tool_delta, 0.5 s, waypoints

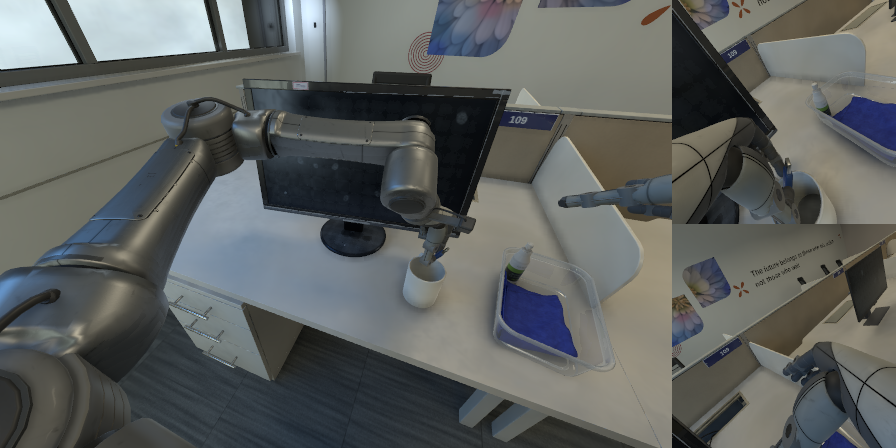R 388 187 313, -19 50 84, 98 3 20, 104, tips 9 -10 133, 25 112 135, 7 113 135, -11 113 131. L 206 376 377, 9 99 -8, -66 0 -75, 6, tips 17 -34 122, 19 -64 124, 7 -48 71, -11 -45 64. Camera 507, 0 61 79, 100 0 0

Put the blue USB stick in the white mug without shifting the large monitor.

R500500500500500500500 L496504520500500500494t501496499i501503499m500500501r500500500
